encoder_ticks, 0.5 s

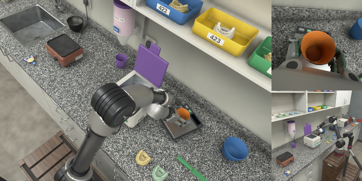R joints 5 22 111 88 -17 108, 875 -212 85, 67 -36 -65, -47 -88 0, 73. Camera 216 -355 1073, 49 36 -80, 68 -73 9
2106,2303,3313,3046,1850,3274,73

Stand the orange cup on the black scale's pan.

2108,2302,3314,3048,1851,3272,112
